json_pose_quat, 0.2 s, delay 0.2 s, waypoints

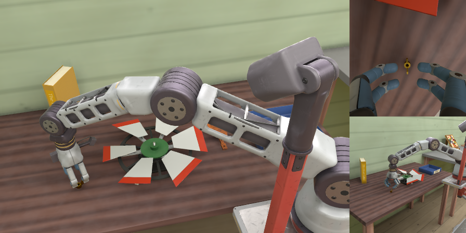R 639 672 51, 1 2 -100, -93 -36 -1, 36, tips 18 -26 131, 18 27 131, -18 26 131, -18 -26 131. Base. Camera -147 470 884, 77 -13 -63, -20 -98 -4
{"arm": {"position": [0.639, 0.672, 0.051], "rotation": [0.009, -0.825, 0.565, 0.000], "gripper": 0.036, "thumb": [0.018, -0.026, 0.131], "index": [0.018, 0.027, 0.131], "middle": [-0.018, 0.026, 0.131], "ring": [-0.018, -0.026, 0.131]}, "base": [0.000, 0.000, 0.000]}

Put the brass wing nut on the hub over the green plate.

{"arm": {"position": [0.640, 0.674, 0.033], "rotation": [0.010, -0.825, 0.565, 0.002], "thumb": [0.018, -0.027, 0.131]}}
